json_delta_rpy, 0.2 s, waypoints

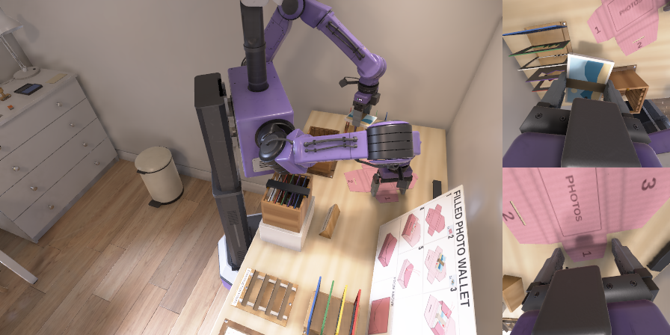R 465 -219 823, 0 0 -100, 99 -11 0, 92. L 440 29 979, 0 1 -100, -75 -66 -1, 69. Base. Camera -47 -869 1693, 3 71 -70, 99 -14 -9

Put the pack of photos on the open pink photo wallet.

{"right": {"position": {"x": -2.8, "y": -19.8, "z": 40.0}, "rotation": {"roll": 0.0, "pitch": 0.0, "yaw": -32.2}, "grip": 0.37}, "left": {"position": {"x": 24.4, "y": -114.5, "z": -40.0}, "rotation": {"roll": -0.3, "pitch": -0.1, "yaw": -24.6}, "grip": 0.70}, "base": {"forward": -0.1, "left": 0.0, "turn_left": 0.0}}
